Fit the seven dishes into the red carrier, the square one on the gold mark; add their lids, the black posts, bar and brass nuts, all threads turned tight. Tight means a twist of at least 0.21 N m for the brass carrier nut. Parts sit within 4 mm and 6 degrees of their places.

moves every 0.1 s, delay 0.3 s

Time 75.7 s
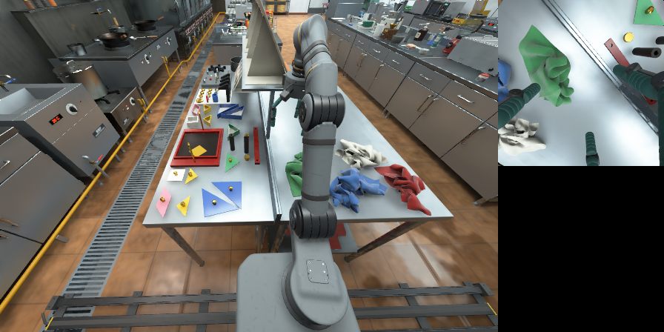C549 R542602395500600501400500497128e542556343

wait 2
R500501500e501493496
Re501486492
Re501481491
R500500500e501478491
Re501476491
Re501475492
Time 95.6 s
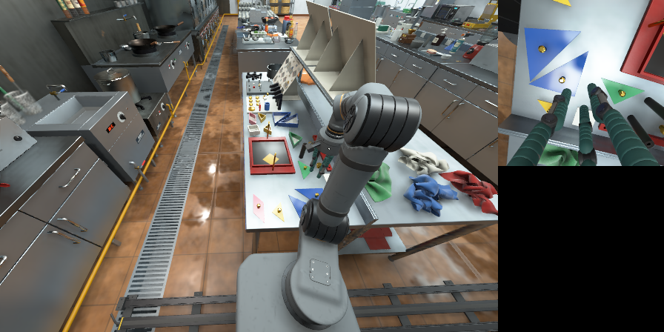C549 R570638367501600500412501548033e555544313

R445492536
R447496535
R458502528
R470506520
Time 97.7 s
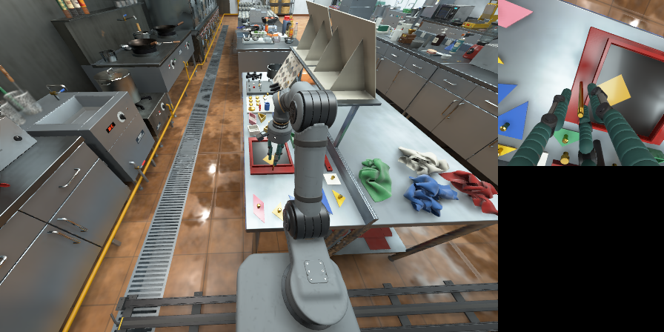C549 R531649393500600500412500547033e535554339

hold
hold
hold
hold
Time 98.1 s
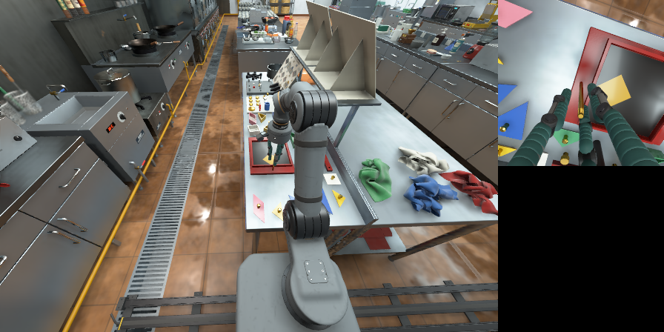C549 R531649393500600500412500547032e535553338

hold
hold
hold
hold
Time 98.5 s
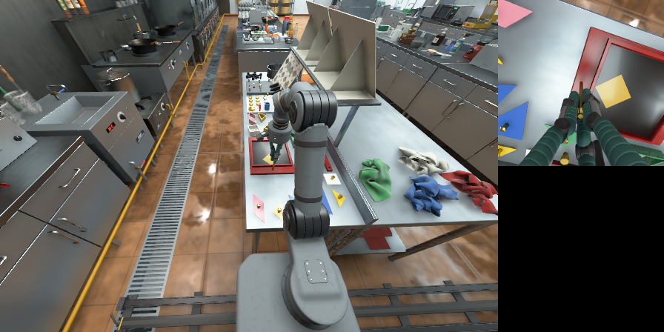C549 R531649393500600500412500547008e535553338

R500500496
R500500493
R500500492
hold
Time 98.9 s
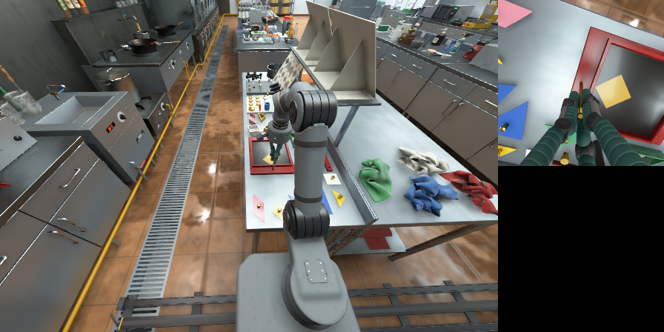C549 R531649393500600500412500547007e535553338

hold
hold
R501500486
R501500475
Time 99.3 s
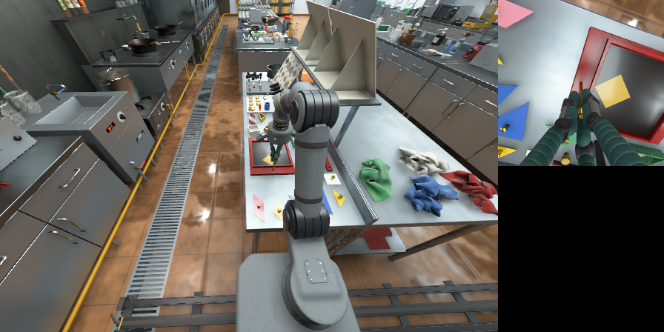C549 R531649391500600501412499547007e535552337

R501500468
R501500468
R501499468
R501499468
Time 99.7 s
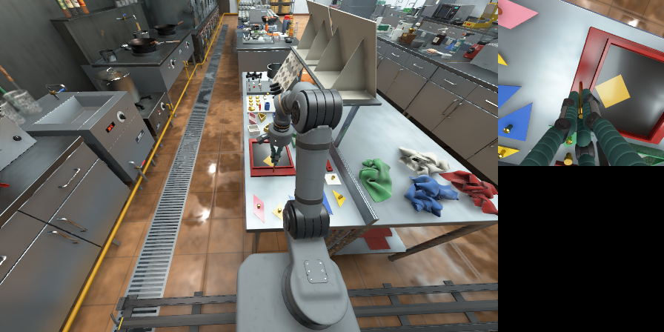C549 R531649387500600502412499547007e535551333

R501499471
R501499475
R500499484
R500499492
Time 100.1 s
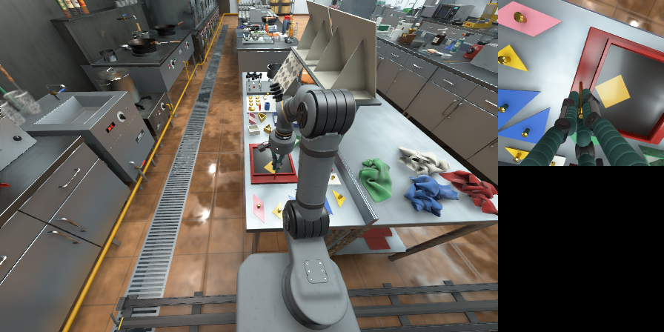C549 R531649376500600502412499547007e536547323

hold
hold
R500499498499500500524
hold
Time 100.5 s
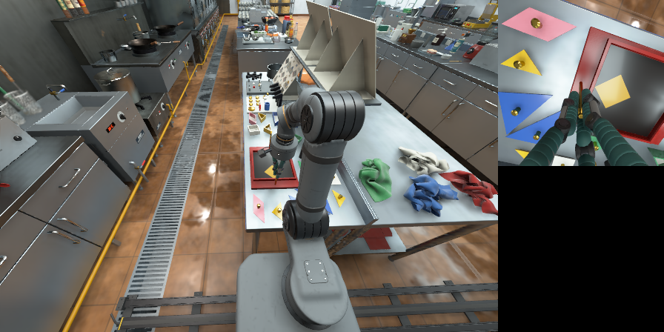C549 R531649370500600501412499547007e536545319

hold
hold
hold
hold
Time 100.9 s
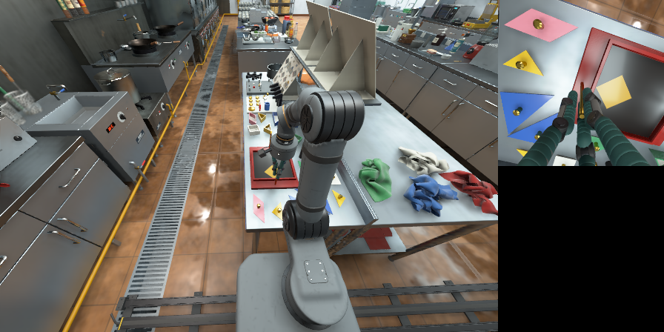C549 R531649369500600500412500547015e536545319

R500492500e504499496
R500478500
R500461500
R500446500
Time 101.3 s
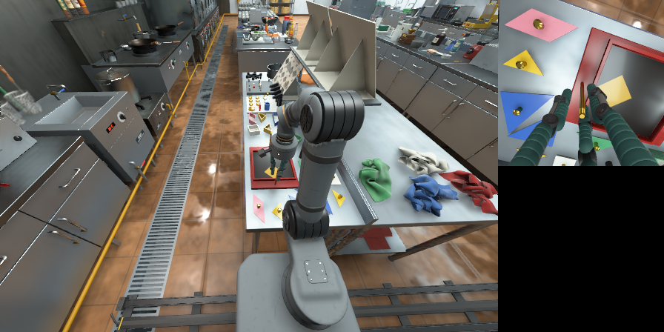C549 R531649369500600500412500547032e536545319

R497453514502503500500
R491478538507509501500
R486501557509519502500
R485510564511529504500
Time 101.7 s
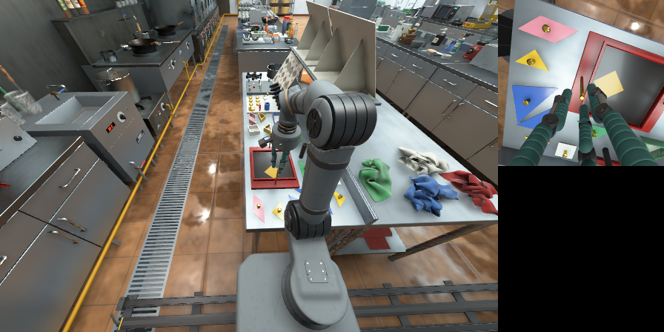C549 R531633369500600500412500547032e538544313

R485511564512536506500
R485511564512540509500
R485512565512541511500
R486514565513540512500
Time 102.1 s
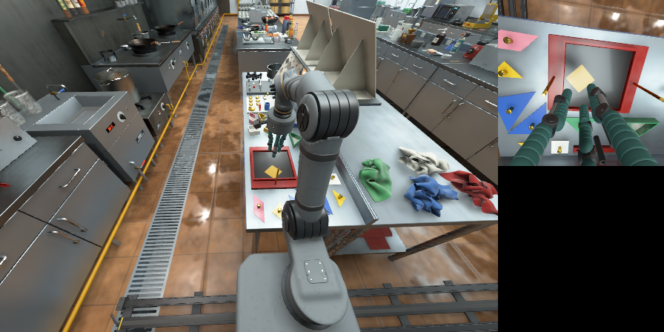C549 R527629390499599512427491568032e534546323

R486514564513540514500
R485515564512539516500
R485517564512539517500
R486519563511538519500
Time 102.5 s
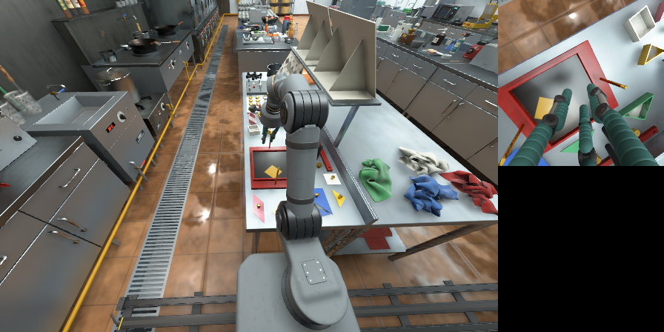C549 R521634417496596529479471593031e529553338

R486522561511536520500
R488527558511534520500
R489529548509527517500
R493527533507515511500
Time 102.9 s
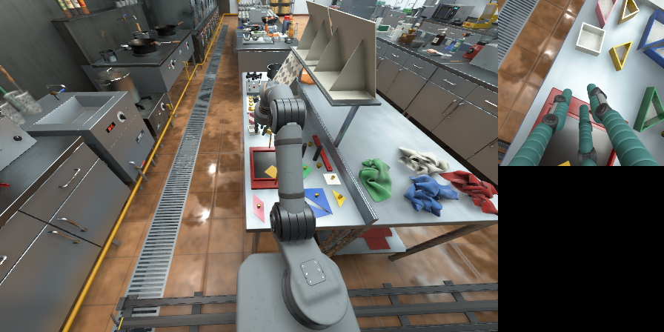C549 R515641443495589545540461583032e524566352

R496519518505506505500
hold
hold
hold
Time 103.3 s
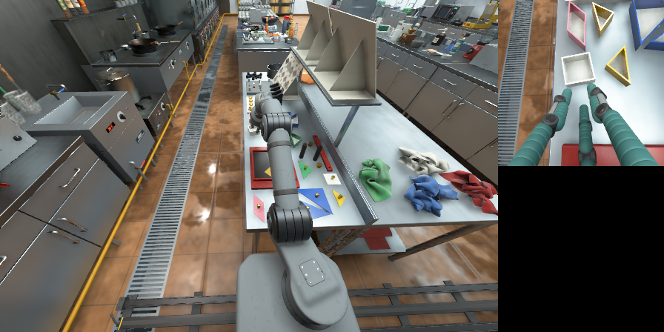C549 R511653463494582556576467557031e520583363

R500501500
R500503503501501500500
R499507508
R498514513502500500500
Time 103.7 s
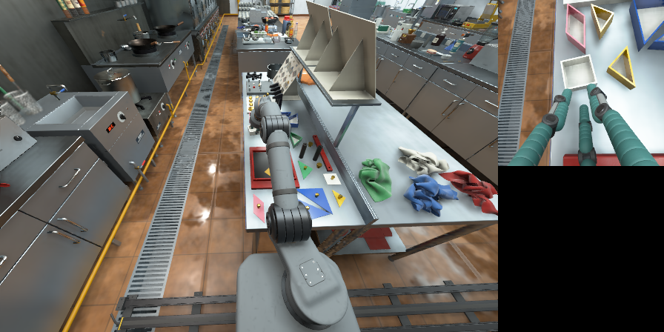C549 R510655465493581558577467555032e520584364

R499521516
R499521516
R498517514
R499511509
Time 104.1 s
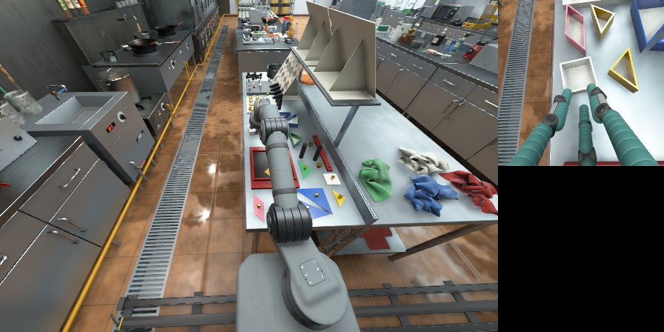C549 R510658468494580560577466553031e520589366

R500505504
hold
hold
hold
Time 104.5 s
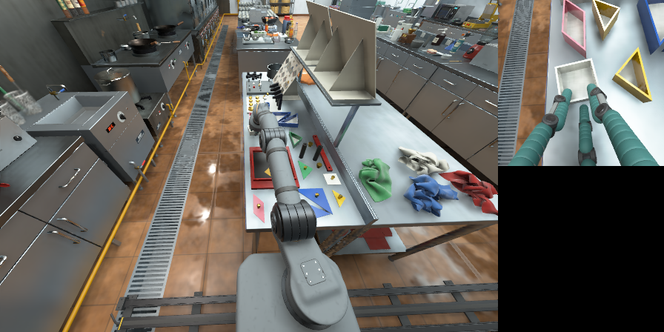C549 R509665473494580560577466553032e521602370

R500500500500500500469
hold
hold
hold
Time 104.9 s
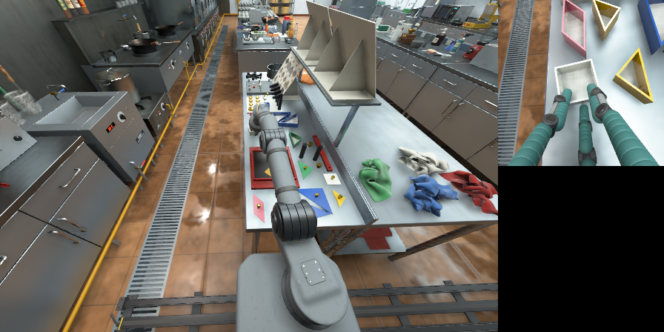C549 R509665473494580560577466553031e521603370

hold
hold
hold
hold
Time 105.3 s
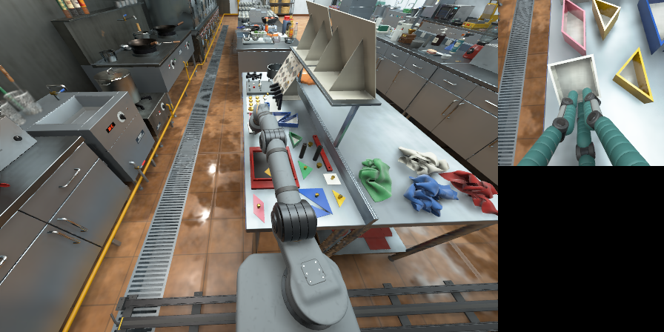C549 R509666473494580560577466553010e521602370

R500497499
R500493496
R501489492
R500486490
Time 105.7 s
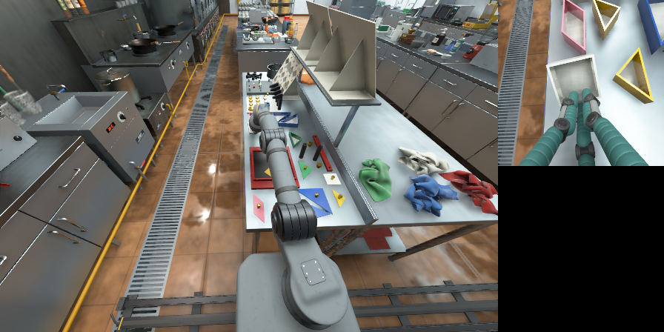C549 R509666473494580560577466553008e521603370

R501489492
R500495495
R501499499
hold
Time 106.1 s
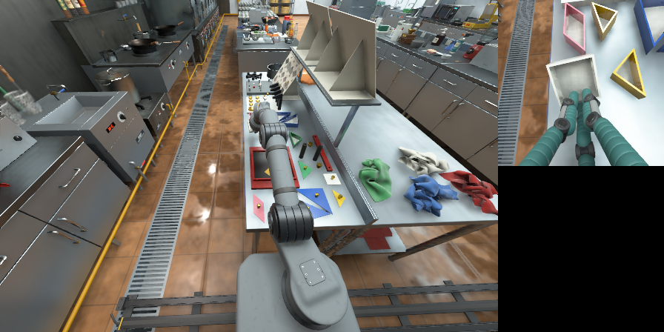C549 R510661470494579560577466553008e520594368

hold
R499486495499498498500
R500472487498493495500
R501464470495481488500
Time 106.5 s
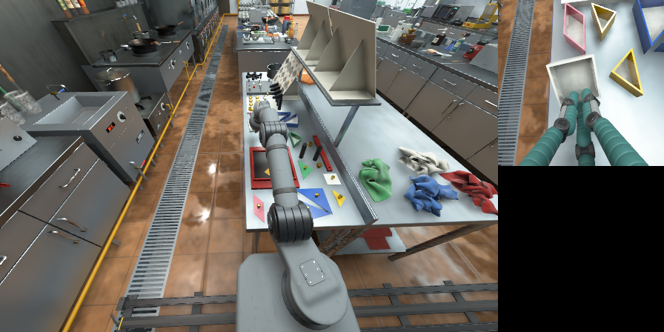C549 R510660469494580560577466553008e520592367

R504467455492470481500
R507475446491463477500
R510484443490459477500
R513491442489456478500
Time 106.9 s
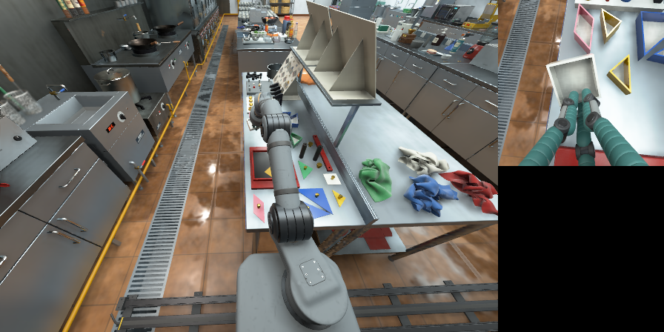C549 R510649461493583555561459568008e520583363

R517495442488455480500
R521499443488454482500
R523502444488454485500
R525506446488454487500
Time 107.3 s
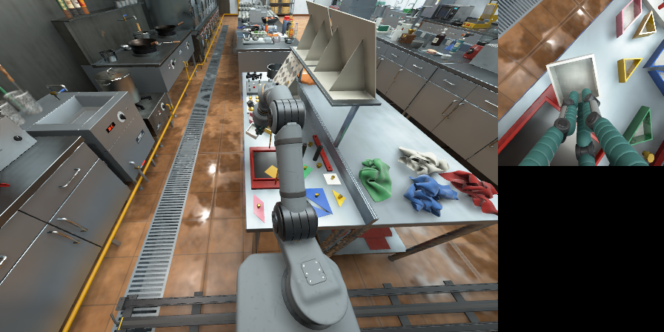C549 R514643437495592540496460592008e524565352

R528510447488453489500
R530516450488453492500
R529522455489456494500
R522525468491469497500
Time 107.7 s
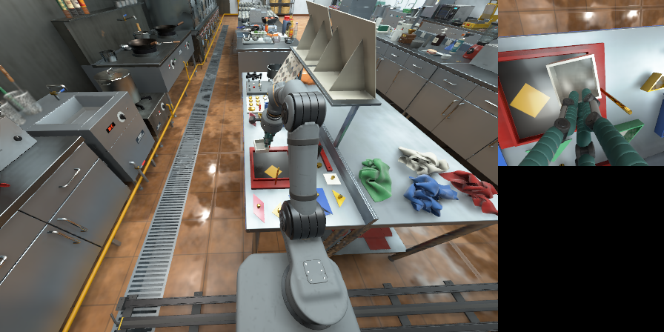C549 R524644414496598521431482570008e531556343

R513523481494484499500
R505514491497494499500
R501505497
R500500499
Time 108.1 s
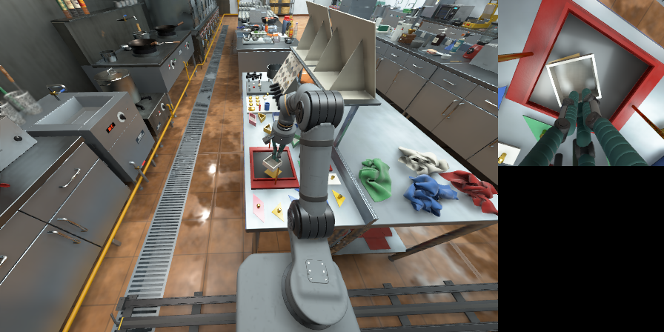C549 R534653398496600506404495526008e539554340

hold
hold
hold
R501502500499500500500
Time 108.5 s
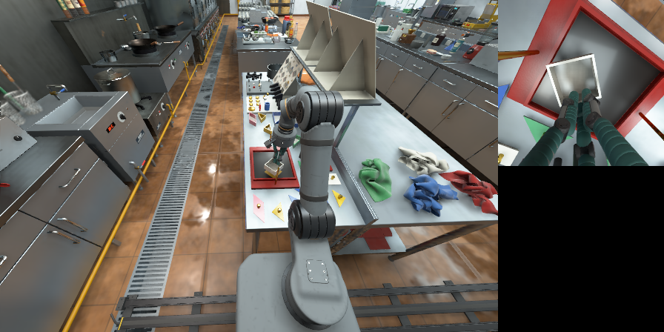C549 R535656396497600504403496523008e540555341

R501505500
R501510500
R500514499
R500512499
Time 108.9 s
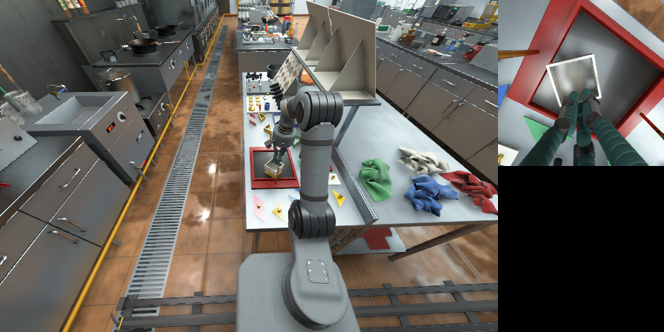C549 R536656396497600503403496523008e540555341

R500508500
R500504500
hold
hold
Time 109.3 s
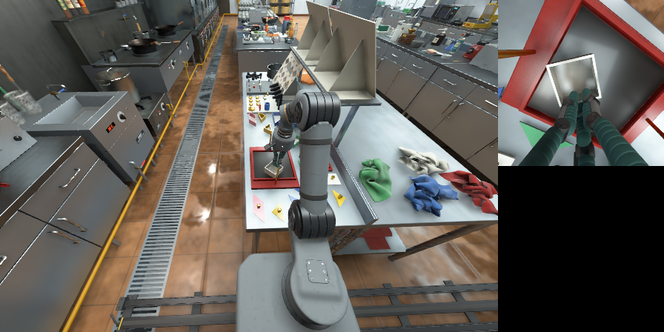C549 R536661396497600503403496523008e540557343

R500501500500500500514
hold
hold
hold
hold
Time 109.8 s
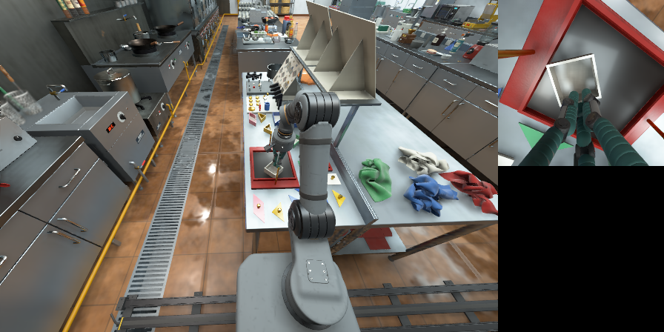C549 R536662396497600504403496523008e540557344

hold
hold
hold
R500483500500500500520
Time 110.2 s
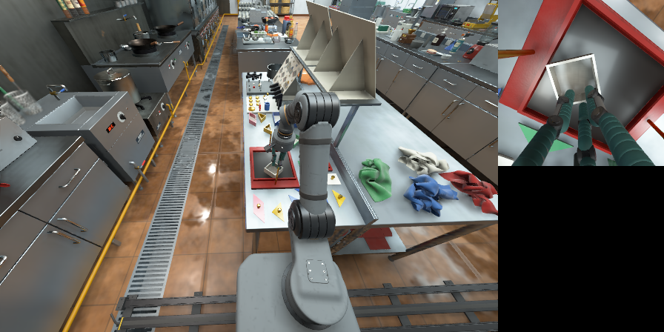C549 R536662396497600503403496523022e540557344

R503467501500501500500
R517460509500505499500
R532463519500511497500
R545474530500517495500
R553484536501522494500
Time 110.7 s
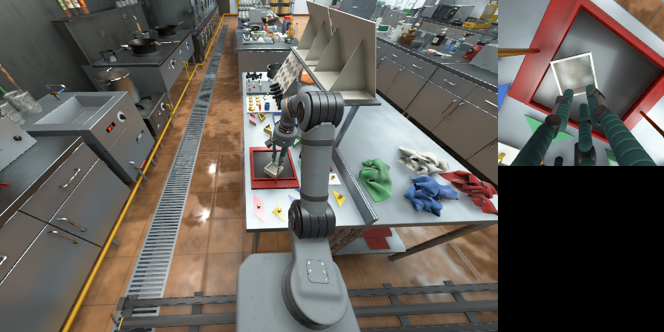C549 R537653397497600504403496525030e541555341

R556491538502525494500
R555493537502524494500
R545496530502518494500
R533498522502511495500
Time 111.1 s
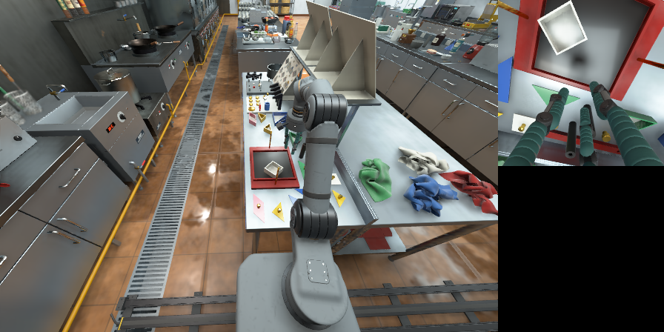C549 R556643409505600504413502549042e547559346

R517498512502505497500
hold
hold
hold
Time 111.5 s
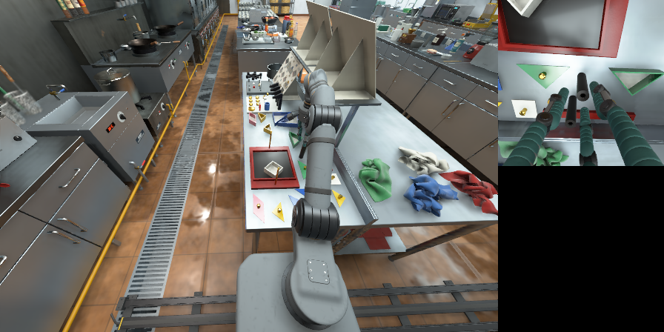C549 R573641420512599504427506568042e554573358

hold
hold
R501500501
hold
hold
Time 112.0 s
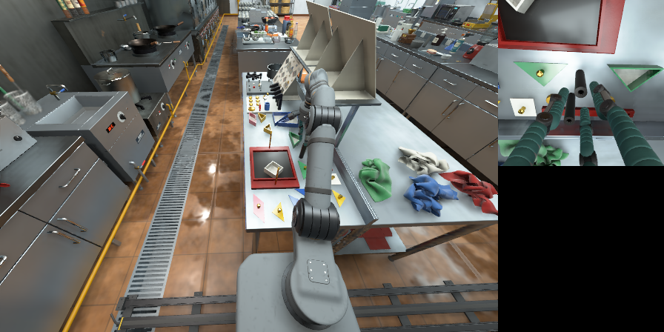C549 R574641420513599505427506568042e554574359

hold
R500503499
R501508499
R502515500
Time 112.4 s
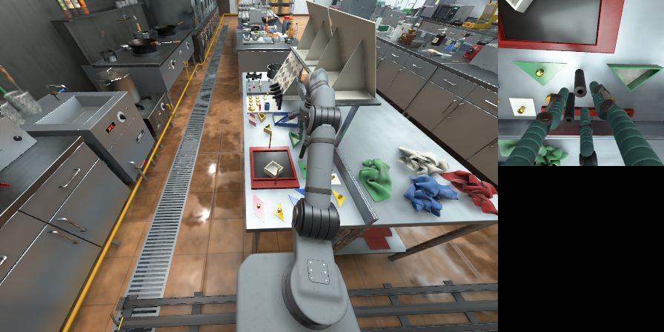C549 R574641421513599505427506568042e555574359

R503520501
R502518501
R501513501501500500500
R500506500
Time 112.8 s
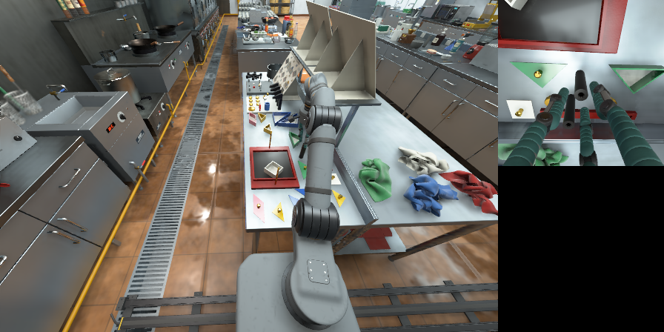C549 R575645420513599505427506568042e555574359

hold
hold
hold
R500500500500500500470
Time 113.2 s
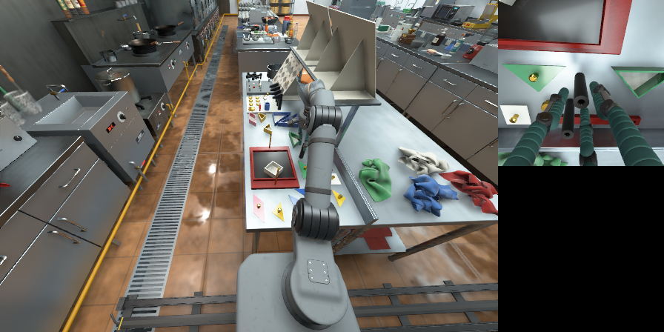C549 R575650421513599505427506568042e555574359

hold
hold
hold
hold
hold
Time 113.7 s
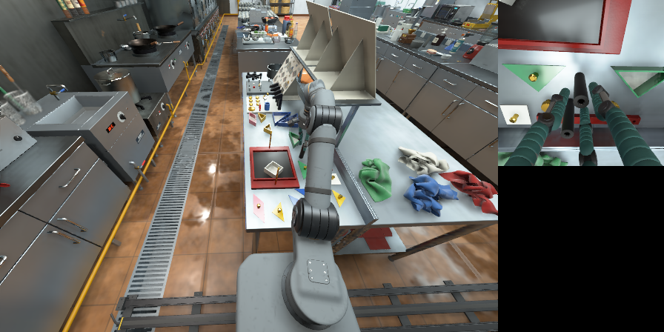C549 R575650421513599506427506568036e555574359

hold
hold
hold
R500495500
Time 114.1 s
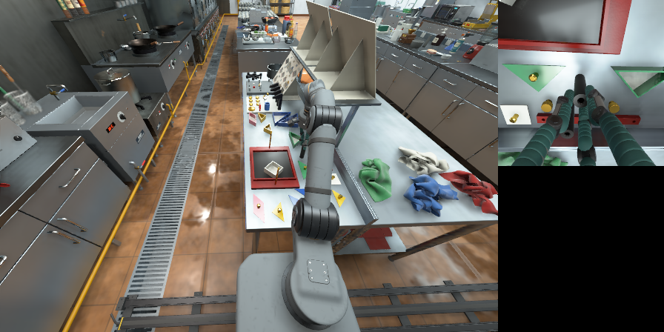C549 R575650421513599506427506568023e555574359

R499489500
R498485500
R498485499
R498491499
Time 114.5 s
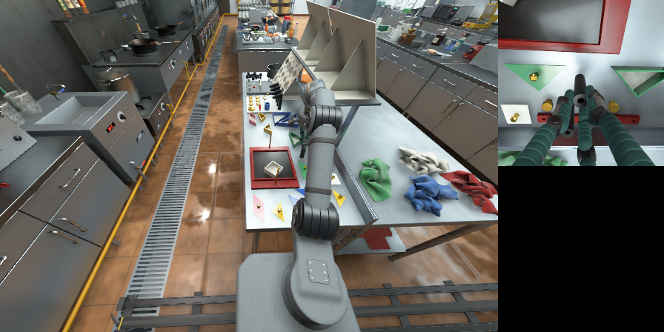C549 R575649421513599506427506568023e555574359

hold
R500500500
hold
R499498501
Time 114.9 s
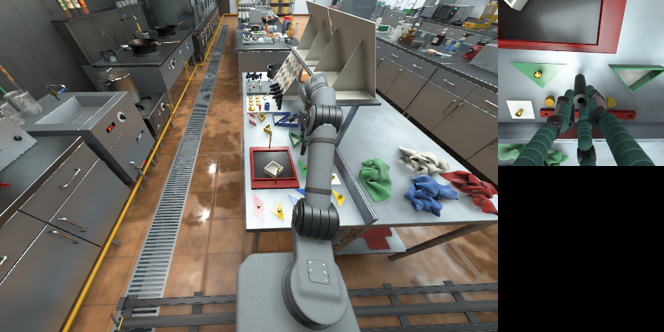C549 R574644420513599506427506568023e555573358

R494488508503501502500
R487479517506504503500
R477478530511509506500
R468484542515514509500
R464490548517516512500
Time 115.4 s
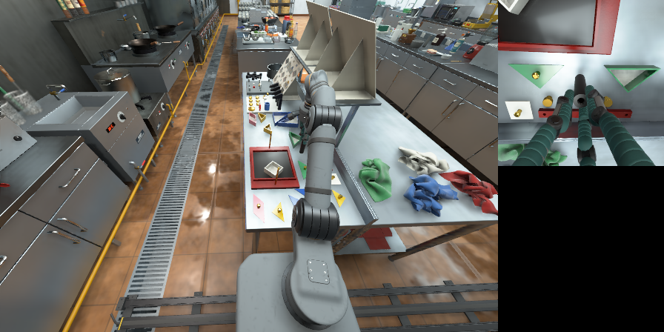C549 R572640423511599508428502569023e554573359

R463494550518516514500
R463497551518517515500
R463499552518517516500
R463504552517516517500e489507504
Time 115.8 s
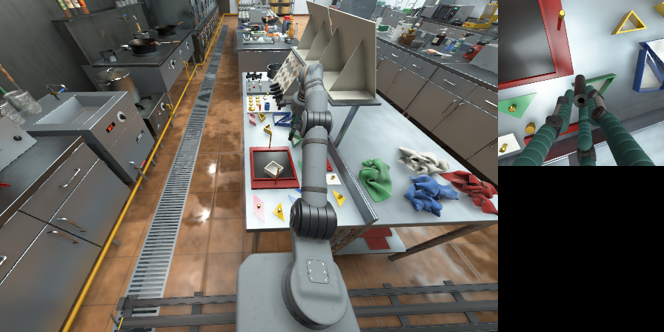C549 R559634439501596527445478580023e551579363

R466508549515515516500e489510504
R475513538512510513500e490508504
R483515526509506508500e490504502
R493510513505503504500
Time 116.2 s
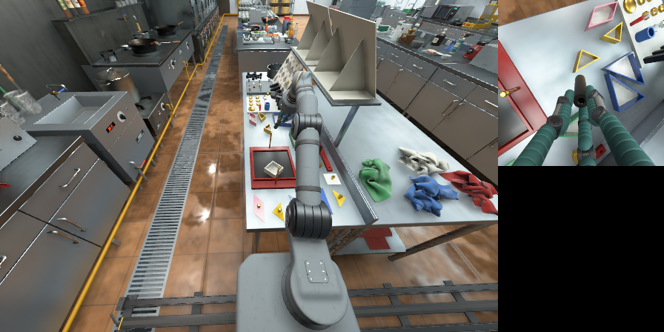C549 R543635460489586550473449582023e547584366

hold
R502500501
hold
hold
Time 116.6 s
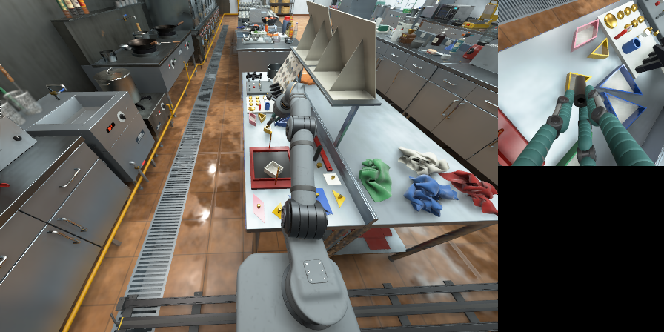C549 R537640469485579559485439578023e543587367

hold
hold
R498504500
R497508499
R498511499
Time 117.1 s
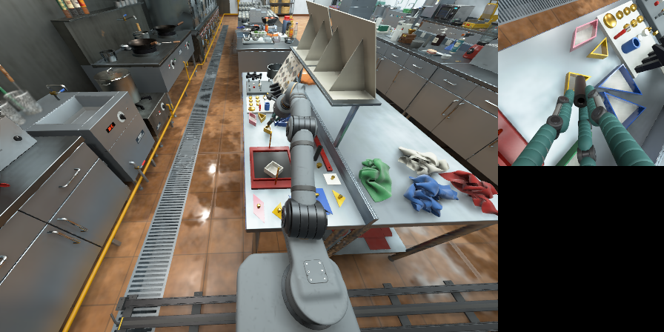C549 R537640469484579559485439578023e543587367

R500512500
R500511500
R500509500
R502504497499500499500
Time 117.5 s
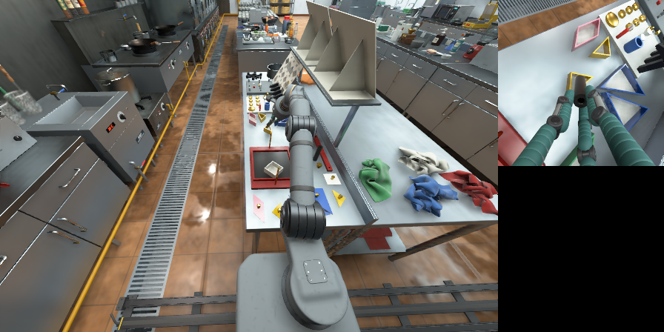C549 R536643469484579559485439578023e542586367

R504500494498500499500
R505498493497500499500
R506499492497500499500
R507499490496500498500
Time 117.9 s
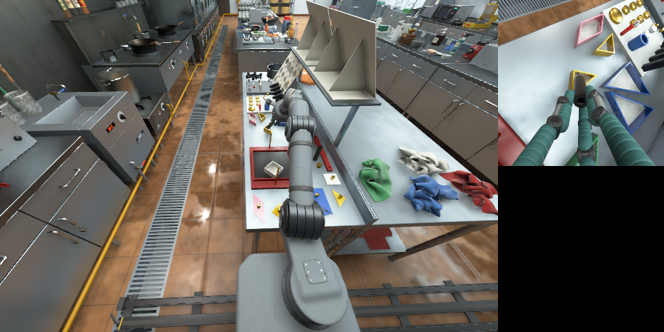C549 R537647469485579559485439578023e542587367

R508499489495500498500
R505500493
hold
hold
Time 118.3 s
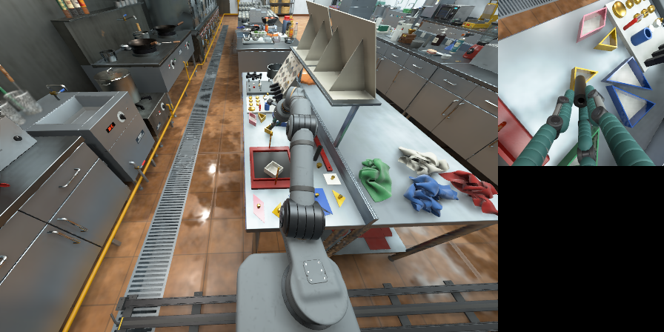C549 R539646465486582555484443581023e543585366

hold
hold
hold
R499501499
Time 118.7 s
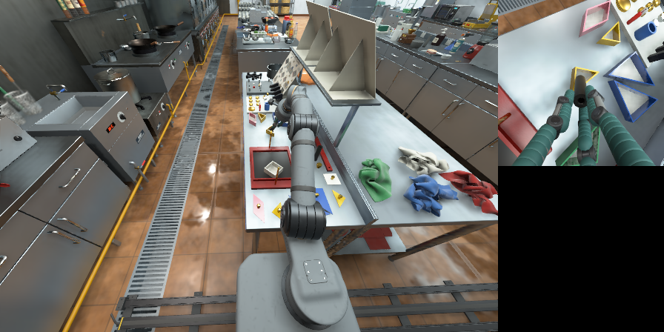C549 R540646464487584553483445582023e543585366

hold
hold
hold
hold
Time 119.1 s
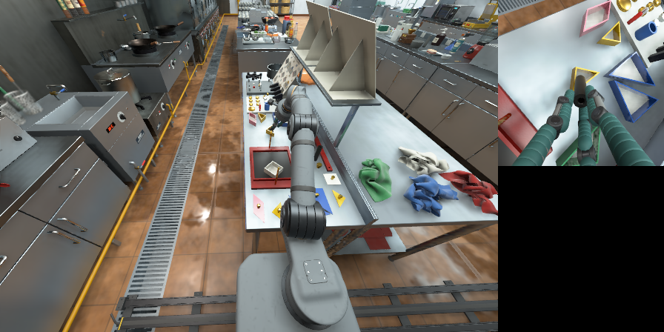C549 R540647464487584553483445582023e543585366

R505499493497500499500
R510499486495500498500
R514499481493500498500
R516499477492500497500
